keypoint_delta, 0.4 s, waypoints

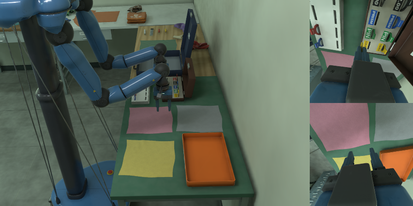R 2 929 1321, 0 100 0, 100 0 -1, 50. L -4 961 1642, 0 100 1, 100 0 -1, 4. Base. Camera 1070, -3 56 83, 100 5 0

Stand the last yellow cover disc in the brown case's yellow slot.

R500500500 L536515485505499500496499500 B500500500
